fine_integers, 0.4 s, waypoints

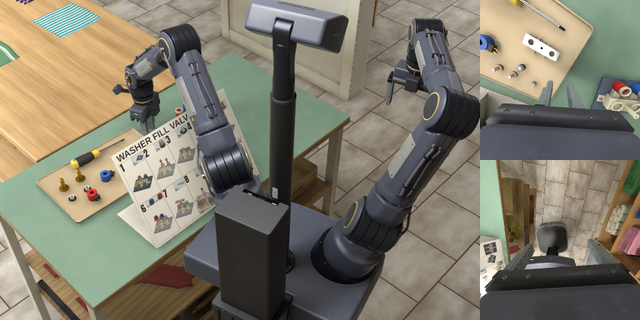R 418 -152 364, 0 0 -100, 0 -100 0, 110. L 250 627 90, 0 0 -100, 99 14 0, 28. Base. Camera -909 -441 1383, 62 39 -68, 51 -86 -2
41809,-15203,36406,31405,-1,-45,11000,24962,62666,9029,20577,23708,70,2800,0,0,0

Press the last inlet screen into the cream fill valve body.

41799,-15219,36412,31414,-1,-18,11000,15480,62272,8360,23469,20834,67,2800,-2,6,-2
